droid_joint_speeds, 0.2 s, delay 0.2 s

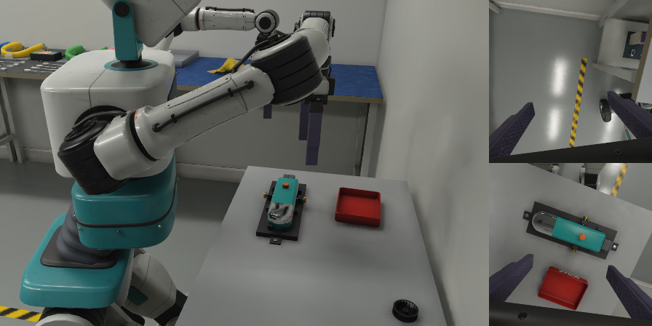R joints 116 5 -96 79 -64 92 -102, 435 35 984, 0 0 -100, 8 100 0, 128. L joints -16 109 21 103 109 -90 19, 387 454 940, 0 0 -100, 0 -100 0, 128. Torso joints 267. Base. Camera 225 -868 1373, 7 90 -43, 100 -7 1

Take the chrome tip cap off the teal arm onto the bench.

[0.10, 0.24, -0.14, 0.48, 0.05, -0.22, 1.30, 0.32, 0.00, 0.01, 0.00, 0.00, 0.00, 0.00, 0.00, 0.00, 0.000, 0.000, 0.000, 0.00]
